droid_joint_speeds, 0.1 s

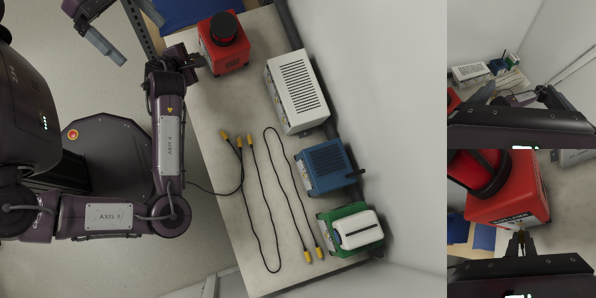R joints 66 20 -80 101 -53 -44 -33, 510 106 50, 52 40 -75, 11 -91 -41, 11. L joints 102 49 -46 130 -67 6 -26, 403 -8 459, 48 -77 -42, -67 -63 39, 110. Torso joints 676. Camera 456 -347 1082, 5 17 -98, 96 -28 0

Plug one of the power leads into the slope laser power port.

[0.03, -0.07, 0.03, -0.19, 0.00, 0.07, -0.04, 1.00, -0.01, 0.01, 0.00, -0.01, 0.01, 0.00, -0.02, 0.00, 0.000]
